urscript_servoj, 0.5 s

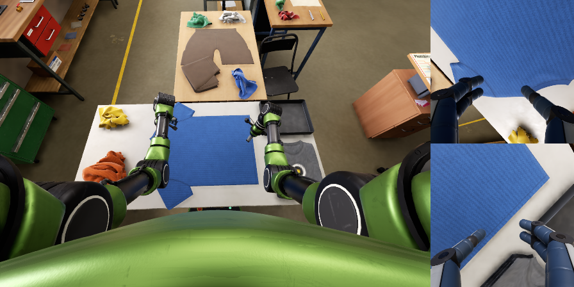R joints 7 14 72 23 -108 32, 536 -235 127, 21 0 -98, 76 -63 16, 57, tips 0 -37 145, 12 37 147, -12 37 147. L joints -1 18 74 -24 -111 -39, 569 257 170, 21 0 -98, -78 61 -17, 63, tips 0 41 145, 12 -40 147, -12 -40 147. Torso joints 834. Base. Head -1 66. Camera 94 -2 1016, 40 -1 -92, -2 -100 0
servoj([0.1286, 0.2414, 1.2541, 0.3930, -1.8900, 0.5550]) # right
rq_move(141) # right
set_thumb([0.000, -0.037, 0.145]) # right
set_index([0.012, 0.037, 0.147]) # right
set_middle([-0.012, 0.037, 0.147]) # right
servoj([-0.0122, 0.3134, 1.2829, -0.4226, -1.9450, -0.6810]) # left
rq_move(127) # left
set_thumb([0.000, 0.041, 0.145]) # left
set_index([0.012, -0.040, 0.147]) # left
set_middle([-0.012, -0.040, 0.147]) # left
set_torso([0.834])
set_base([0.000, 0.000, 0.0000])
set_head([-0.0228, 1.1560])

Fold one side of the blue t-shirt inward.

servoj([0.1940, 0.0642, 1.4231, 0.5673, -1.7311, 0.8103]) # right
rq_move(149) # right
set_thumb([0.000, -0.035, 0.145]) # right
set_index([0.012, 0.034, 0.146]) # right
set_middle([-0.012, 0.034, 0.146]) # right
servoj([-0.0606, 0.0557, 1.5419, -0.5763, -1.7738, -0.9441]) # left
rq_move(170) # left
set_thumb([0.000, 0.036, 0.145]) # left
set_index([0.012, -0.035, 0.146]) # left
set_middle([-0.012, -0.035, 0.146]) # left
set_base([0.000, 0.000, -0.0003])
